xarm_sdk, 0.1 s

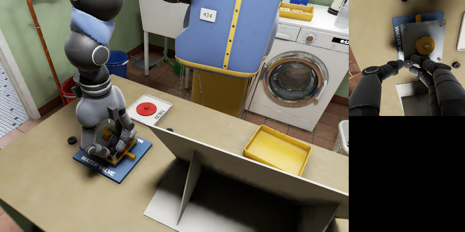R 774 -123 94, 0 0 -100, -96 29 0, 14, tips 0 -19 176, 15 19 177, -15 17 177. Camera 1090 160 552, -71 -25 -66, -36 93 3
arm.set_servo_cartesian([774.2, -123.0, 93.9, 179.9, 0.0, -107.0])
arm.set_gripper_position(78)
arm.move_thumb(0.0, -18.6, 175.6)
arm.move_index(15.2, 18.8, 177.5)
arm.move_middle(-15.2, 16.9, 177.0)

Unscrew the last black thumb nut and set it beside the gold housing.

arm.set_servo_cartesian([772.5, -122.3, 93.5, 179.9, 0.1, -82.3])
arm.set_gripper_position(0)
arm.move_thumb(0.0, -9.7, 172.4)
arm.move_index(15.2, 12.2, 175.3)
arm.move_middle(-15.2, 11.5, 175.2)
